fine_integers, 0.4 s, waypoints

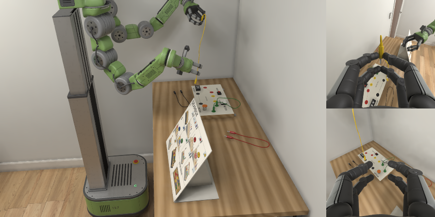R 534 -242 365, 57 63 -53, 74 -67 0, 34, tips 18 -25 147, 18 25 147, -18 25 146, -18 -25 146. L 619 64 529, 35 -81 -47, -92 -39 0, 6, tips 18 11 146, 18 -11 146, -18 -5 146, -18 6 145. Base. Camera 309 -1642 980, 3 86 -51, 100 -7 -5
53357,-24221,36479,-22394,-9922,-12378,3393,1827,-2515,14691,1842,2478,14662,-1842,2521,14641,-1842,-2503,14646,61888,6400,52928,19179,-12625,11469,600,1822,1114,14637,1842,-1087,14573,-1842,-521,14560,-1842,572,14545,0,0,0

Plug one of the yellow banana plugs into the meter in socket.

53421,-24228,36447,-22398,-9937,-12381,3406,1826,-2521,14690,1842,2485,14657,-1842,2529,14636,-1842,-2509,14641,61684,1843,52939,18614,-13180,11178,0,1833,40,14174,1742,424,13870,-1842,897,13836,-1842,-854,13827,481,588,606
